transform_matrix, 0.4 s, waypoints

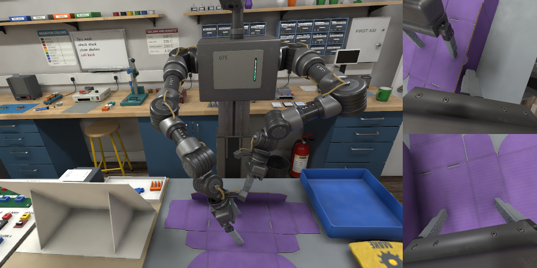R 614 -19 18, 0 47 -88, 100 0 0, 109. L 485 18 64, 26 -32 -91, -97 -9 -25, 0. Base. Camera 1164 -74 673, -88 -9 -47, -7 100 -5
right matrix: -0.001 1.000 0.001 0.614 0.881 0.001 0.474 -0.019 0.474 0.002 -0.881 0.018; gripper: 0.109
left matrix: -0.001 -0.965 0.261 0.485 -0.943 -0.086 -0.321 0.018 0.332 -0.247 -0.910 0.064; gripper: 0.000
base: 0.000 0.000 0.000

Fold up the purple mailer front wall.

right matrix: -0.006 1.000 0.003 0.613 0.885 0.004 0.467 -0.019 0.466 0.005 -0.885 0.008; gripper: 0.110
left matrix: 0.007 -0.978 0.211 0.482 -0.958 -0.067 -0.278 0.028 0.285 -0.200 -0.937 0.064
